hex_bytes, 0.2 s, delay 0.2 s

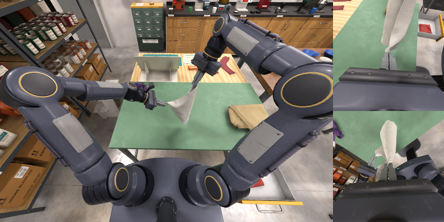R 138 360 418, -31 94 -14, 74 14 -66, 2. L -19 537 425, 75 64 14, 16 4 -99, 2. Base. Head 0 55. Camera 1590, 0 82 57, 100 0 0

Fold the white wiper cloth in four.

82D82A82F84D7928E1FFF8057F87777D673B827FFF800800800800800
